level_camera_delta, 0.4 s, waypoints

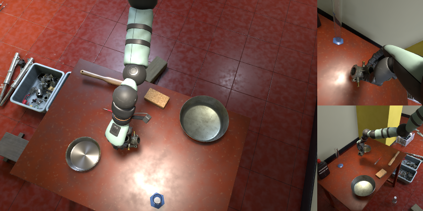R -115 898 235, 12 98 14, -50 18 -85, 20, tips 15 26 124, 22 61 125, 5 61 125, -12 43 56, -28 40 50. Base. Camera 1087, 1 92 39, 100 -1 0

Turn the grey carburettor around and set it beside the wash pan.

R540508545501440499485t501516496i499491497m500493497r500500500l500500500 B501500500
